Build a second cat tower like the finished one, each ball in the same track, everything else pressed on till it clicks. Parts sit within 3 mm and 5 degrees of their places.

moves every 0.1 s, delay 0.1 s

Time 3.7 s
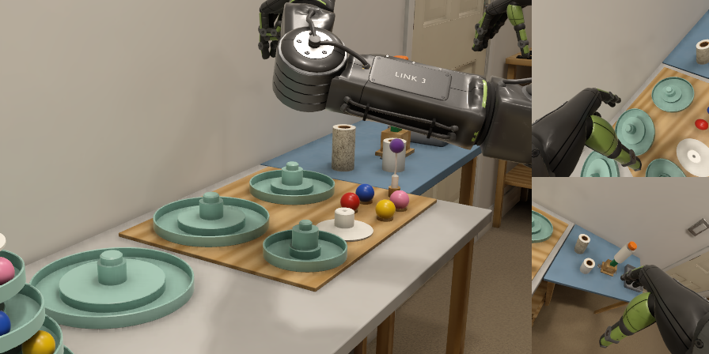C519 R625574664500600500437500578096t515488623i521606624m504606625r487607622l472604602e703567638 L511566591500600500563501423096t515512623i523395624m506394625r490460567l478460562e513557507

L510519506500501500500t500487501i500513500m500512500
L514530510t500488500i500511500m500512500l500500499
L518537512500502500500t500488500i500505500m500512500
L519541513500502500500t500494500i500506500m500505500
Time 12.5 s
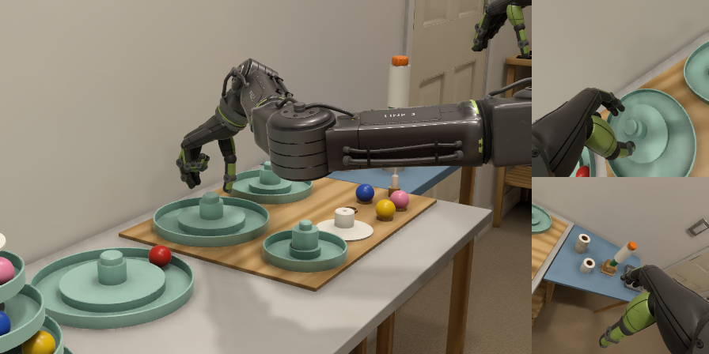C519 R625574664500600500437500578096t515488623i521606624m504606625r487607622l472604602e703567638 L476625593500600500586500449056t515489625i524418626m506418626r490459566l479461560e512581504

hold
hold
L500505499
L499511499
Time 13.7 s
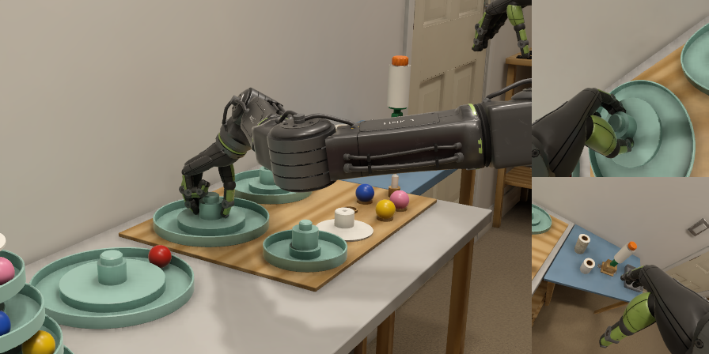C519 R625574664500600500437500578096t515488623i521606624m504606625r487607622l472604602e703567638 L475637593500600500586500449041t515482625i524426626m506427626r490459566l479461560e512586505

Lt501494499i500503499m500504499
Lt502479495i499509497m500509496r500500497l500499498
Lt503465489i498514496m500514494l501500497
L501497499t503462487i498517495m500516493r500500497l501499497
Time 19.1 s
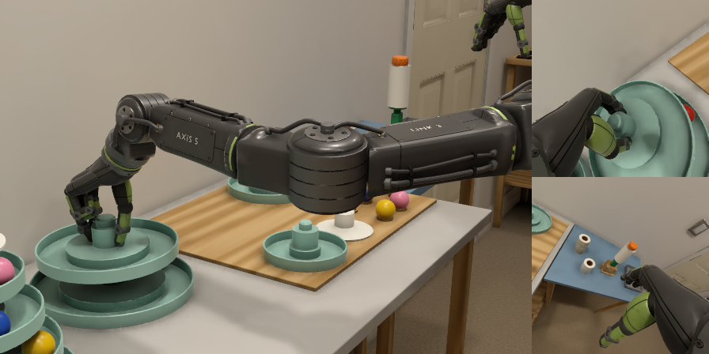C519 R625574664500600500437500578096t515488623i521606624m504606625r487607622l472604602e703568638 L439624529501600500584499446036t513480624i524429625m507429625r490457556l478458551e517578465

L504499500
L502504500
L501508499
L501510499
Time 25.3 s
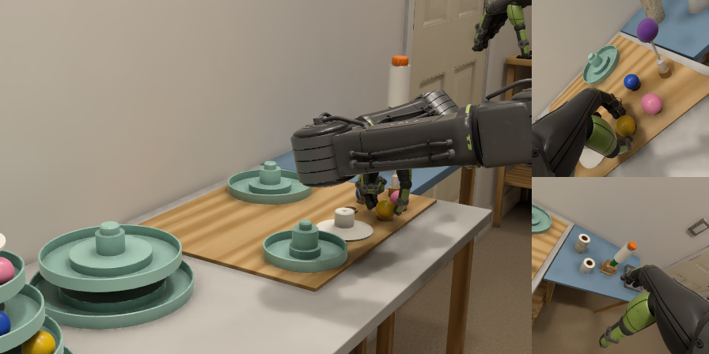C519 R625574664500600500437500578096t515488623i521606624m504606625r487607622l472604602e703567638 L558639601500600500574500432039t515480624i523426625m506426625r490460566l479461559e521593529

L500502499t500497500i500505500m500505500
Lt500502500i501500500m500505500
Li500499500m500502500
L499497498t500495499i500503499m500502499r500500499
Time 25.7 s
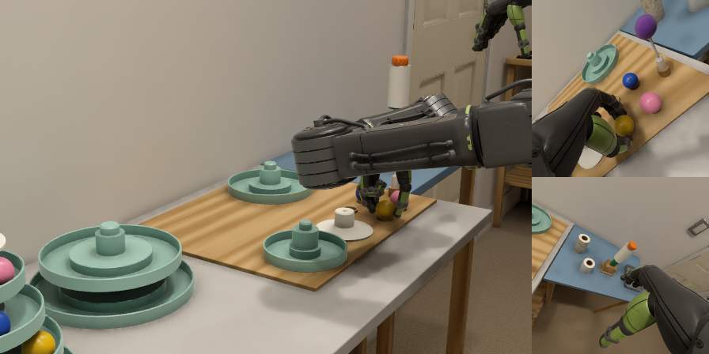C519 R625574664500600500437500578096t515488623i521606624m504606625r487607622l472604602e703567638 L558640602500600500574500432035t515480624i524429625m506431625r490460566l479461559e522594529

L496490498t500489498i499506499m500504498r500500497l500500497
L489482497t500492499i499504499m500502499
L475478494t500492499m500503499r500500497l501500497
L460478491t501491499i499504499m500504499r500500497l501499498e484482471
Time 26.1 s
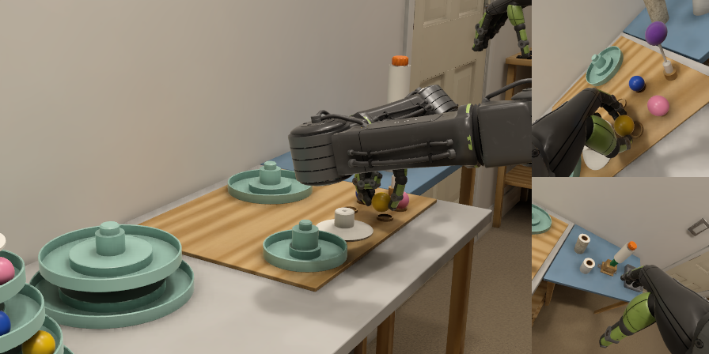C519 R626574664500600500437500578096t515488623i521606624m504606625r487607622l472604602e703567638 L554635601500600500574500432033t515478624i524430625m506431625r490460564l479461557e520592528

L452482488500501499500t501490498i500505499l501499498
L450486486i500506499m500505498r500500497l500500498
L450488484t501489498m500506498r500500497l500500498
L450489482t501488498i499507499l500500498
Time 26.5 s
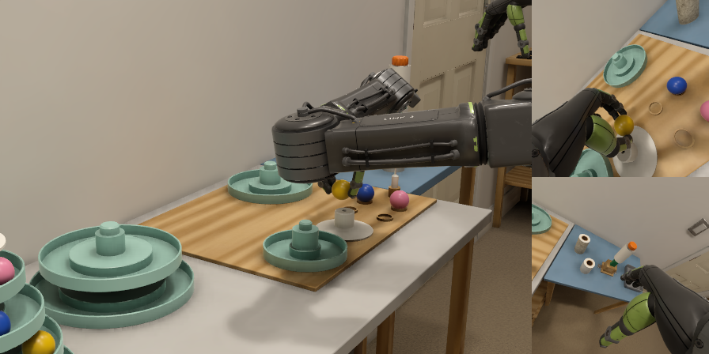C519 R625574664500600500437500578096t515488623i521606624m504606625r487607622l472604602e703567638 L533628596500600500573500432032t515478624i524430625m507432625r490460560l479460554e514585513

L451490480t501486497m499507498r500499497l500499498e495492464
L452492478i499507498l500499498e497491466
L452492476t501485497i499508498e499493467
L453493474r500499499l500499499e501495467
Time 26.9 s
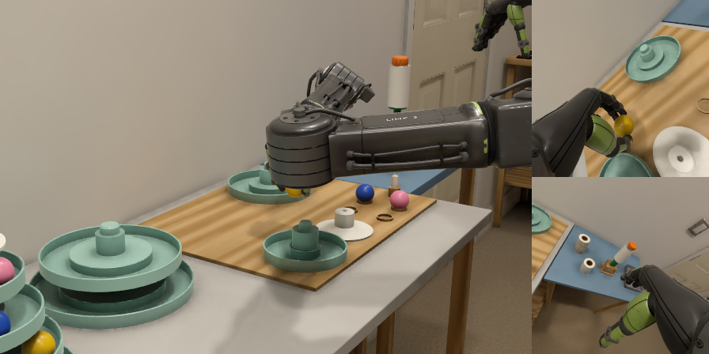C519 R625574664500600500437500578096t515488623i521606624m504606625r487607622l472604602e703567638 L511624588500600500573500432031t515478624i524431625m506432625r490459557l478459552e511582497

L455493473e502495469
L456493471e503495469
L457494469r499499499e504496471
L458494467e505495473
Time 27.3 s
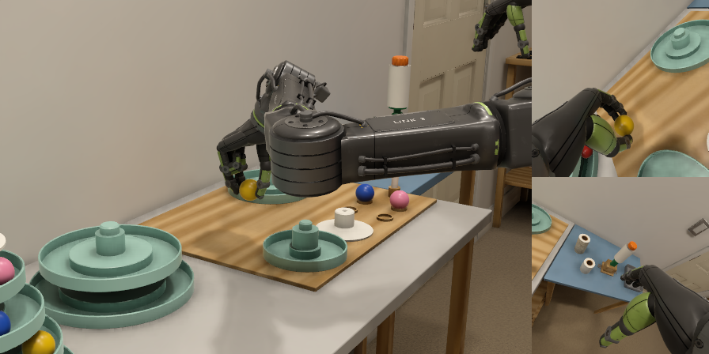C519 R625574664500600500437500578096t515488623i521606624m504606625r487607622l472604602e703567638 L490622576500600500573500432031t515478624i524431625m506432625r490458557l478458551e512580483

L460495465e506496474
L462495464501500500500e506496477
L463496462e507496477
L464496461
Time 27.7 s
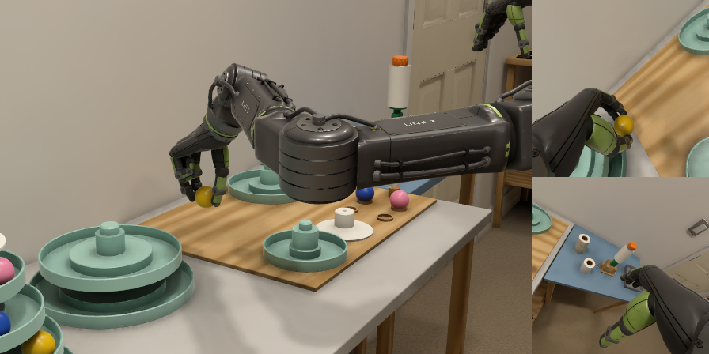C519 R625574664500600500437500578096t515488623i521606624m504606625r487607622l472604602e703568638 L472620560500600500573500432031t515478624i524431625m506432625r489458556l478458551e514578472

L467499461
L470503463
L479508472
L488510483
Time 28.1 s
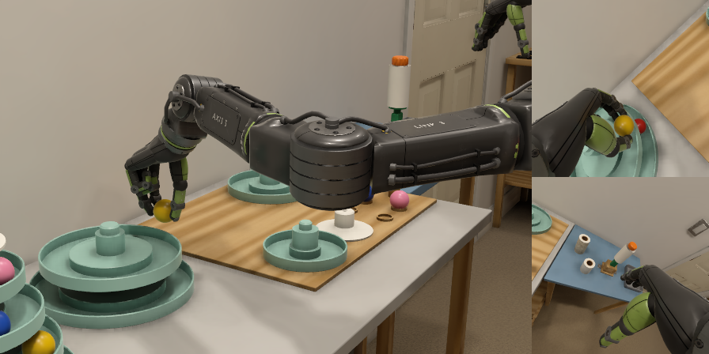C519 R625574664500600500437500578096t515488623i521606624m504606625r487607622l472604602e703568638 L458621544500600500573500432031t515478624i524431625m506432625r489458556l478458551e517577464

L496507493
L500501498
hold
hold
hold
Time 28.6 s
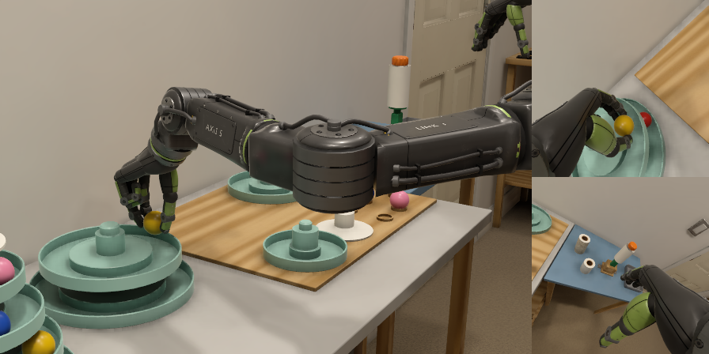C519 R625574664500600500437500578096t515488623i521606624m504606625r487607622l472604602e703568639 L455624541500600500573500432031t515478624i524431625m506432625r489458556l478458551e518577462

hold
L502498500
hold
L502498500
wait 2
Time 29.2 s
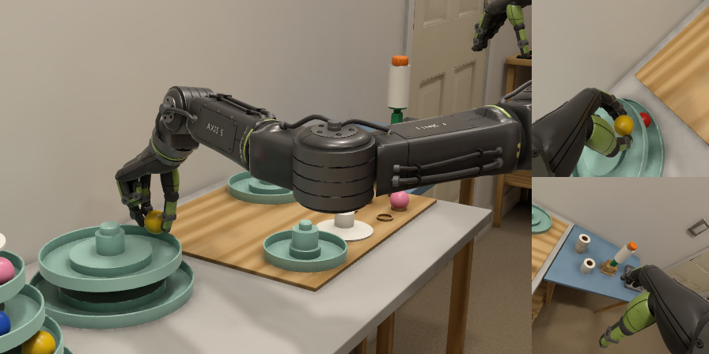C519 R625574664500600500437500578096t515488623i521606624m504606625r487607622l472604602e703568639 L456623541500600500573501432031t515478624i524431625m506432625r489458556l478458551e518577462

L501501500
L502505500
L502508500
L501508500t501488498i499506499m500504499r500499500
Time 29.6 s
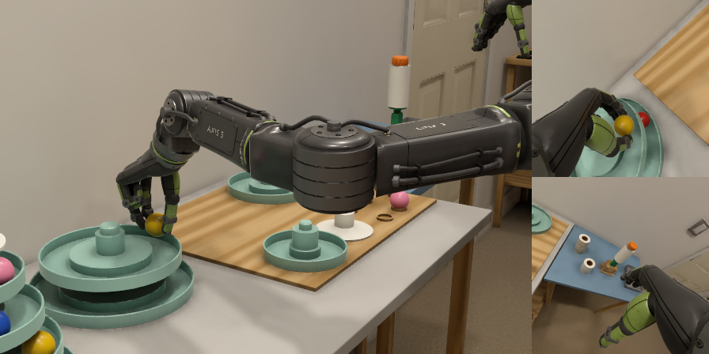C519 R625574664500600500437500578096t515488623i521606624m504606625r487607622l472604602e703568639 L456625541500600500573500432031t515478624i524431625m506432625r489458556l478458551e518577462

L501506500t500496500i500502500m500501500r500499500
L501504500t500501500i500499500m500499500r500501500
L501501500500500500500t500503500i500497500m500497500r500501500
Lt500505500i500495500m500495500
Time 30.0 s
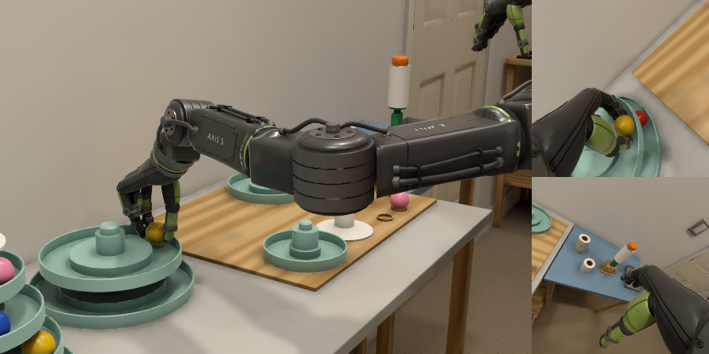C519 R625574664500600500437500578096t515488623i521606624m504606625r487607622l472604602e703568639 L456628542500600500573500432034t515479624i524429625m506431625r490458556l478458551e518578462

L501497499t500505500i500494500m500493500r500501502l501502502
L502494500t500503500i500496500r500501506l501503503
L504489505r500501505l500501504
L507485513500501500500l500501503
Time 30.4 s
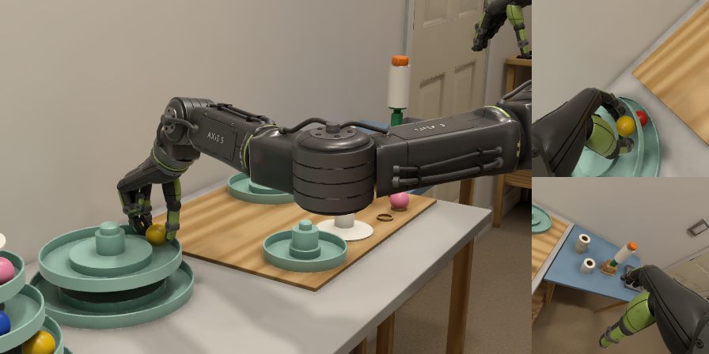C519 R625574664500600500437500578096t515488623i521606624m504606625r487607622l472604602e703568639 L456627542500600500573500432045t515484624i524424625m506424625r490459560l479461553e518578462

L514486528r500500502l500500502
L520489540t500505500i500494500m501494500r500500502l500500502
L522492546500501500500r500500502l501500502e490499528
L523494548500502500500r500500502
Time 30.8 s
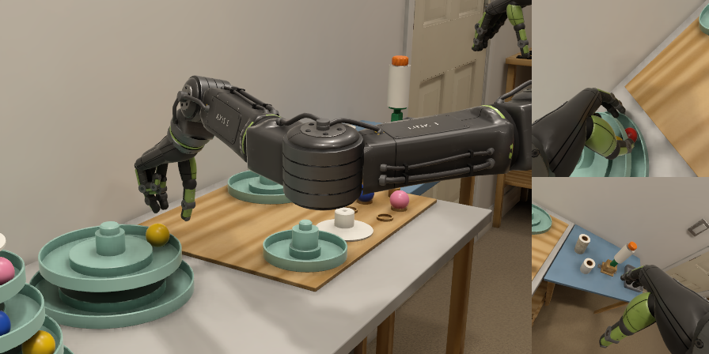C519 R625574664500600500437500578096t515488623i521606624m504606625r487607622l472604602e703568638 L463622556500600500573500431050t515486624i524421625m506421625r490460563l478461556e515578468

L523496548r500500502l501500502
L523498548500502500500r500500502
L523498548l500500502
L523498548500502500500
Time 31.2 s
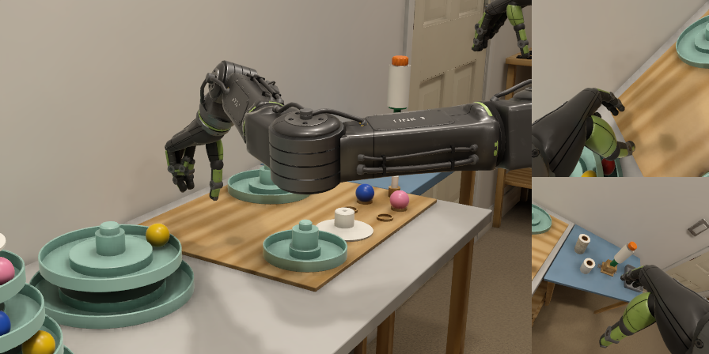C519 R625574664500600500437500578096t515488623i521606624m504606625r487607622l472604602e703567638 L473621577500600500570500429056t515489624i524418625m507418625r490460565l479461559e512579484

L523499548500502500500
L523499548500502501500
L523499547500502501500e504498543
L523500547501502500500e507498543
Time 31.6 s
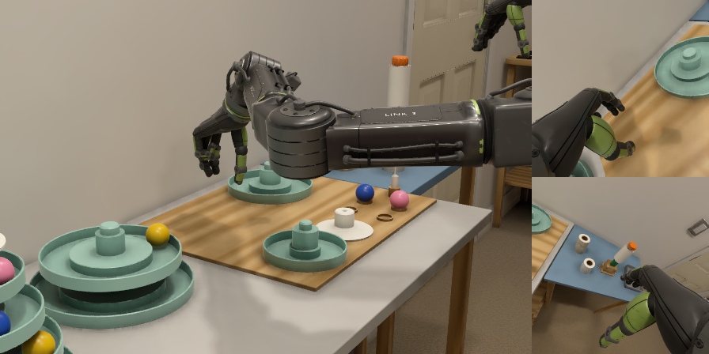C519 R625574664500600500437500578096t515488623i521606624m504606625r487607622l472604602e703567638 L483621599500600500568500427056t515489624i524418625m507418625r490460566l478461560e511580502

L522500548501502500500e510498546
L523501548500502500500
L523501547
L522499547501501501500
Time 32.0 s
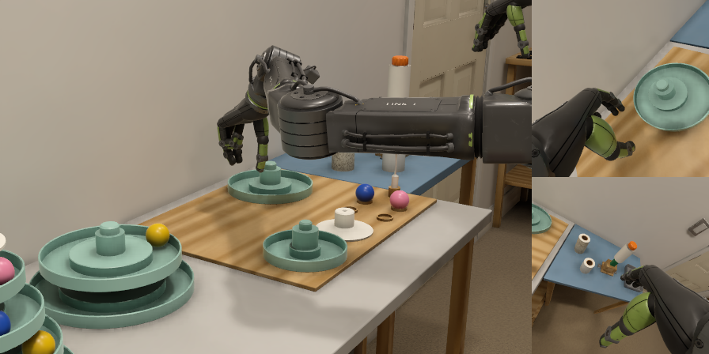C519 R625574664500600500437500578096t515488623i521606624m504606625r487607622l472604602e703568638 L493622620500600499566499425056t515489624i524418625m507418625r490460566l478461560e516579522

L522502547501502500500
L521503544
L516505533
L510507520
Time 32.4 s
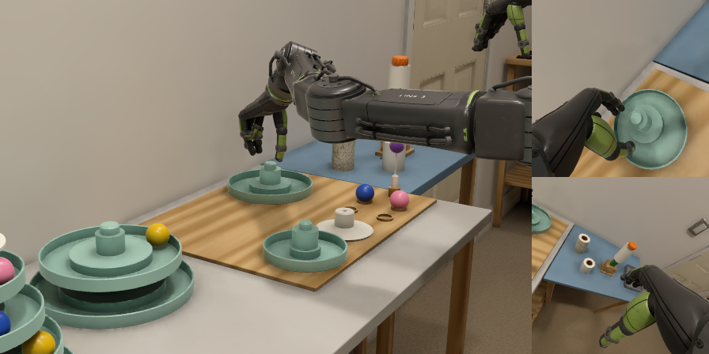C519 R625574664500600500437500578096t515488623i521606624m504606625r487607622l472604602e703567638 L503623640501600500565499424056t515489624i524418625m507418625r490460566l478461560e527579543

L504505508
hold
hold
hold
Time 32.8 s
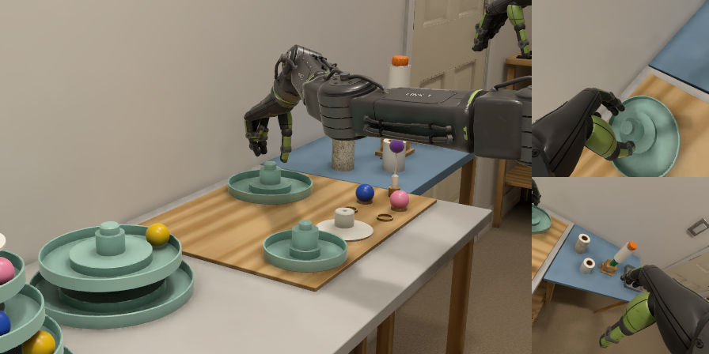C519 R625574664500600500437500578096t515488623i521606624m504606625r487607622l472604602e703567638 L504625644500600500565500424056t515489624i524418625m507418625r490460566l478461560e532579549

L501499499500501500500
hold
L499501498
L497506497
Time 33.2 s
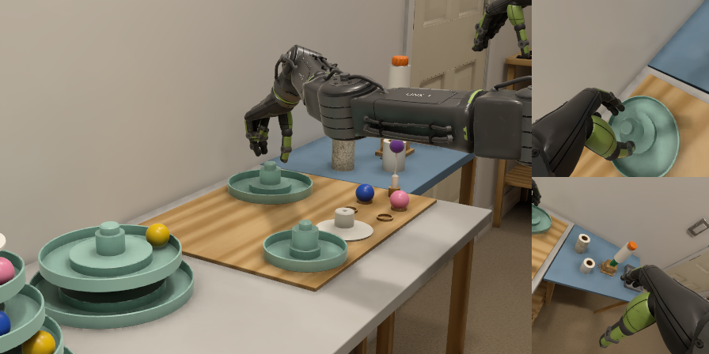C519 R625574664500600500437500578096t515488623i521606624m504606625r487607622l472604602e703567638 L505625644500600500564500423056t515489624i524418625m507418625r490460566l478461560e532579549

L497513497
L498518498
L498519498t500495500i500505500m500505500
L499517499
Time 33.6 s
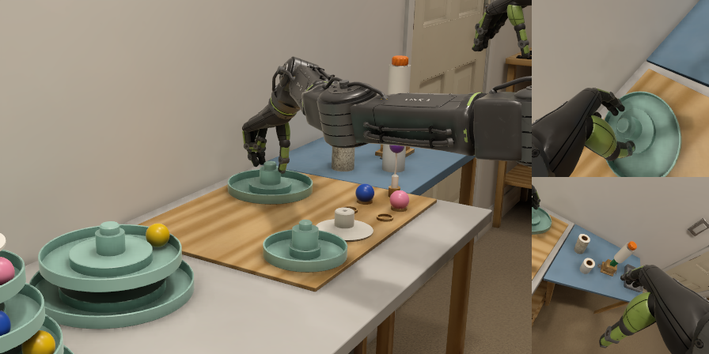C519 R625574664500600500437500578096t515488623i521606624m504606625r487607622l472604602e703567638 L503632644500600500564500423056t515489624i524418625m507418625r490460566l478461560e532582549

L500512499t500495500i500505500m500505500
L501508498t500496500i500505500m500505500
L500503498t500496500i500505500m500505500
Lt500496500i500505500m500505500
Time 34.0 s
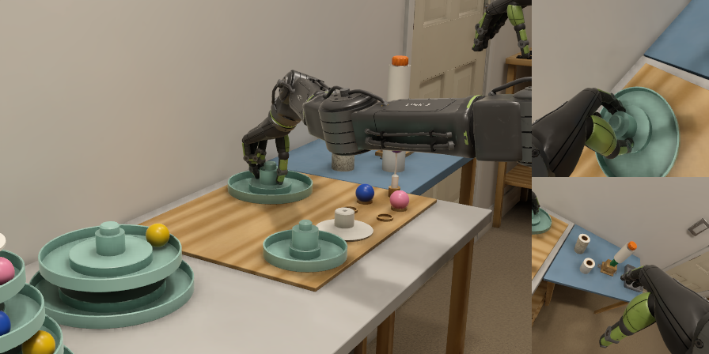C519 R625574664500600500437500578096t515488623i521606624m504606625r487607622l472604602e703567638 L503637644500600500564500423043t515483624i524425625m507425625r490460566l478461560e533586549

L500499499t500496500i500505500m500505500
Lt501500500i499500500m499500500
Lt501486498i499506499m499505499r500500499l500500499
Lt503472493i498512497m499511496r500500497l501500497
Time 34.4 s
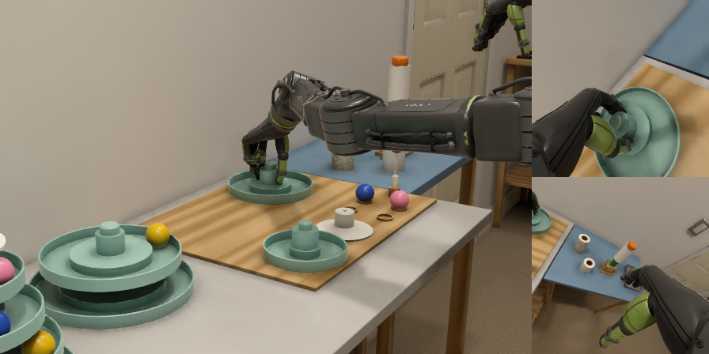C519 R625574664500600500437500578096t515488623i521606624m504606625r487607622l472604602e703567638 L503637644500600500564500423040t515482625i524427626m506427625r490460566l478461560e533586549

L497495496t504462487i498518495m500517494e498495498
L493487492t503465488r500500497
L484479483t503464487i498521494m500518493r500500497l501499498
L474477472t503468489i498519495m499517494l501499498
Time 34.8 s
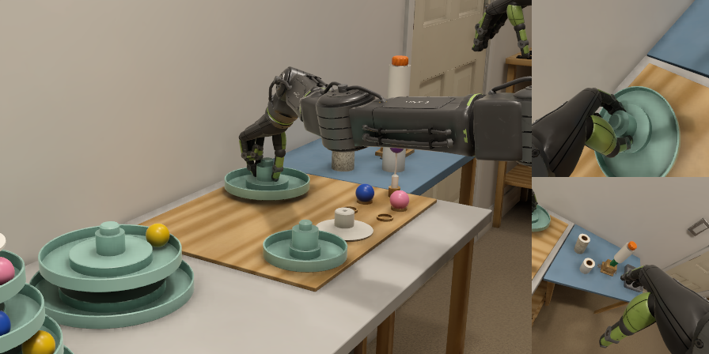C519 R625574664500600500437500578096t515488623i521606624m504606625r487607622l472604602e703567638 L501634642500600500564500423036t515479624i523427625m506428625r490460563l479461557e532584548

L465478465t503466488i498520495m499518494r500500497l500500498
L463481462t503465487i498521494r500500497l500500498
L465483460500501500500t503464487l500500498e481493467
L466484458m500518493r500499497l500499498e482492467
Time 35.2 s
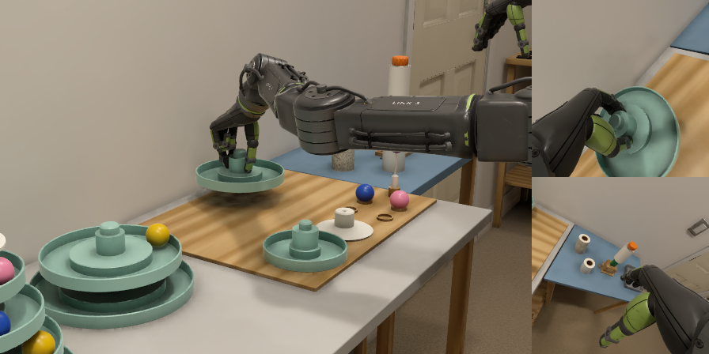C519 R625574664500600500437500578096t515488623i521606624m504606625r487607622l472604602e703567638 L486626627500600500564500423036t515479624i524427625m505429625r490460559l479460554e522581535

L467484457500501500500
L469484456
L470484455r500499499l500499499
L471486455500501500500
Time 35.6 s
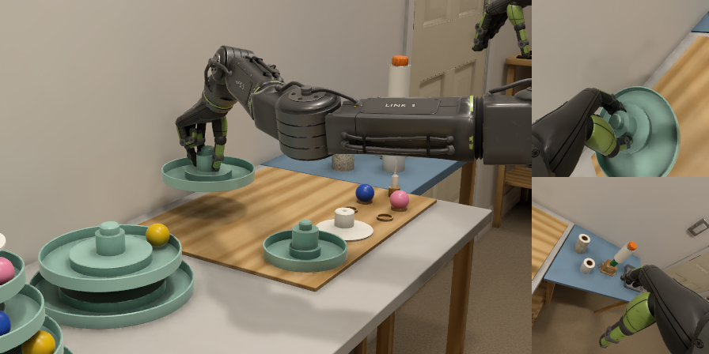C519 R625574664500600500437500578096t515488623i521606624m504606625r487607622l472604602e703568638 L471619608500600500563500423036t514479624i524427625m506429625r490459557l478459552e515579520

L472486454
L475486453500501500500r499499499e494494469
L476486451e496494467
L478486451500501500500e497495470
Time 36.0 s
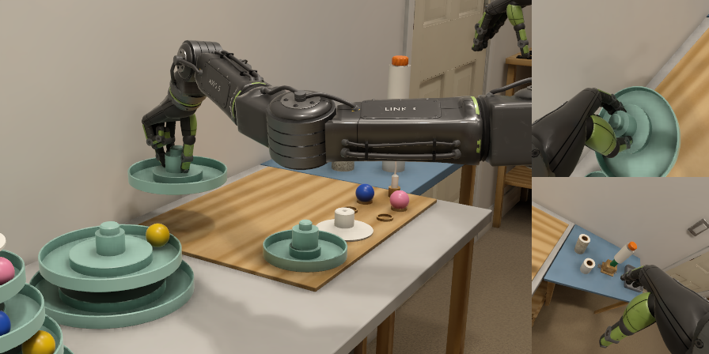C519 R625574664500600500437500578096t515488623i521606624m504606625r487607622l472604602e703567638 L459614588500600500562500422036t514479624i524427625m506429625r490458556l478458551e512577505

L480487450e499496470
L481486450
L482488449500501500500
L484489448
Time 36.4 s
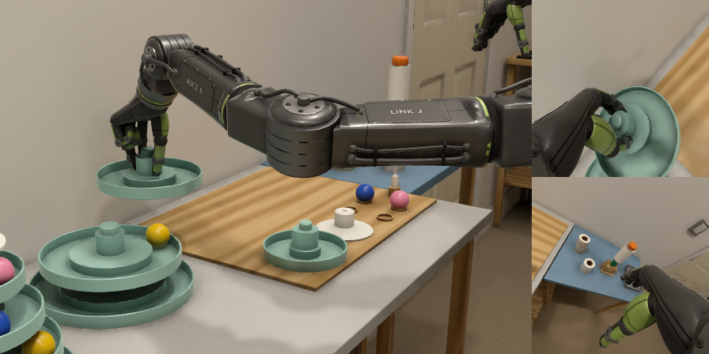C519 R625574664500600500437500578096t515488623i521606624m504606625r487607622l472604602e703567638 L449608566500600500562500421036t514479624i524427625m506429625r489458556l478458551e511575491

L486490447
L488491447
L490494448500501500500
L492499450
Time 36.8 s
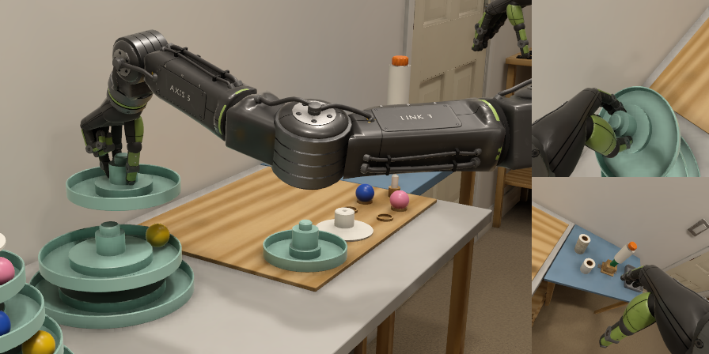C519 R625574664500600500437500578096t515488623i521606624m504606625r487607622l472604602e703567638 L443605543500600500561500421036t514479624i524427625m506429625r489458556l478458551e513575478

L494505460
L497511476
L500511490
hold
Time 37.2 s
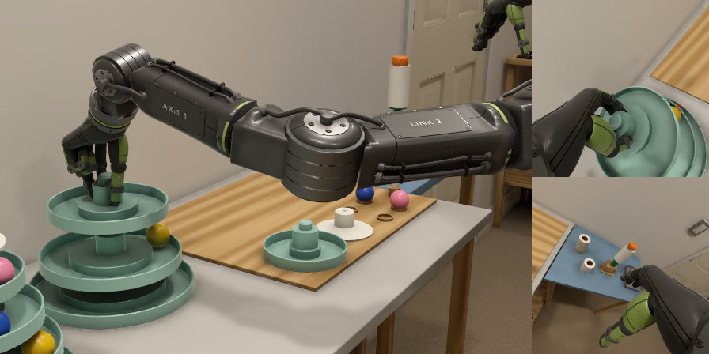C519 R625574664500600500437500578096t515488623i521606624m504606625r487607622l472604602e703567638 L440609528500600500561500420036t514479624i524427625m506429625r489458556l478458551e515575469

hold
hold
L501498499
L501500499
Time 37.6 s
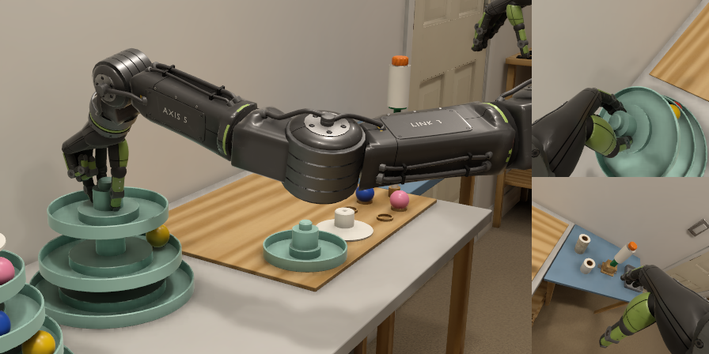C519 R625574664500600500437500578096t515488623i521606624m504606625r487607622l472604602e703567638 L440610528500600500560500420036t514479624i524427625m506429625r489458556l478458551e515576468

L501502500
L502504500
L502507500
L501508499
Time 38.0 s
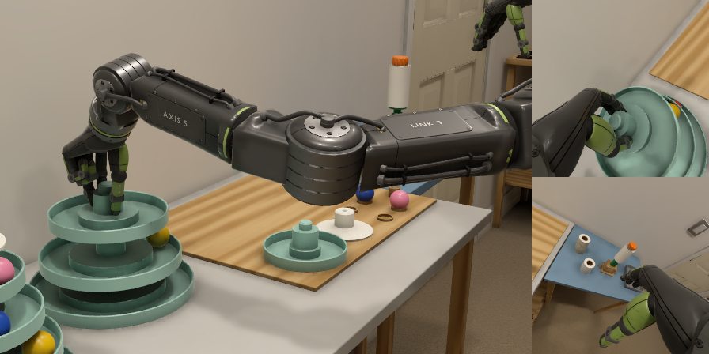C519 R625574664500600500437500578096t515488623i521606624m504606625r487607622l472604602e703567638 L440612528500600500561500420036t514479624i524427625m506429625r489458556l478458551e515576468

L501508499
L501510500
L501513500
L502515499
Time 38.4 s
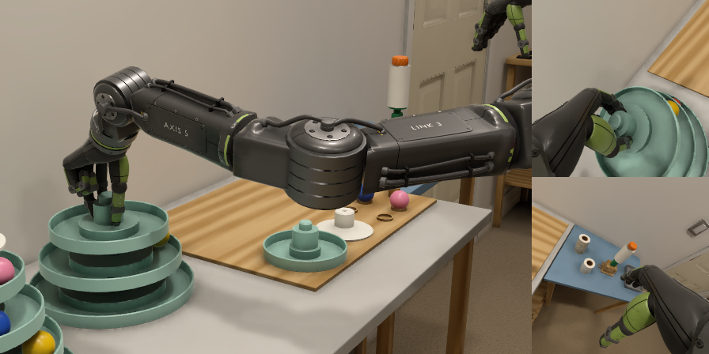C519 R625574664500600500437500578096t515488623i521606624m504606625r487607622l472604602e703567638 L440615528499600500561501420036t514479624i524428625m506429625r489458556l478458551e516577467

L501520499
L501522499
L500521499499501498500
hold
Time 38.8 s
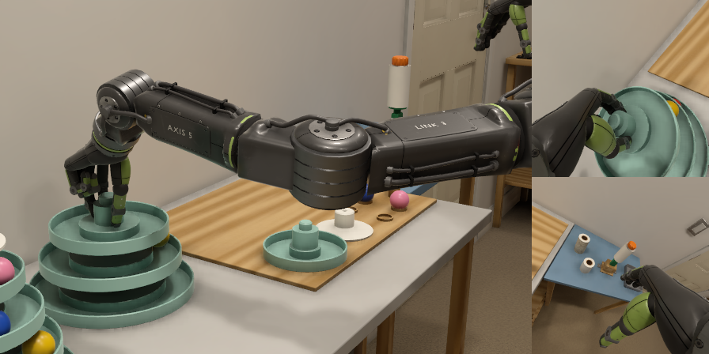C519 R626574664500600500437500578096t515488623i521606624m504606625r487607622l472604602e703567638 L440616528498600501561502421035t513478624i524427625m505428625r489458556l478458551e516578467

hold
L500513499t504472492i498515497m500514496
L500505499t501490498i499505499m500505499
L501501499t500501500i500499500m500499500
